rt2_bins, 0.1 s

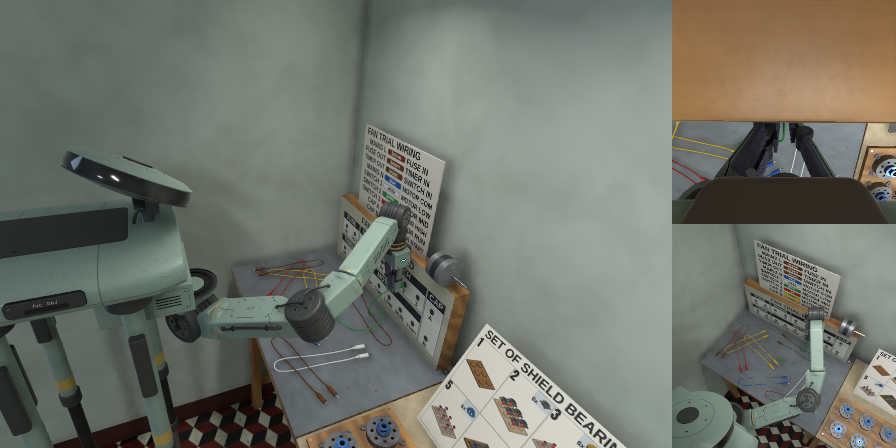R 797 -105 173, 16 0 -99, 0 -100 0, 10. Base. Camera 186 -874 867, 40 79 -46, 90 -42 7

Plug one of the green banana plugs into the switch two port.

0 129 128 128 128 128 128 254 128 128 128
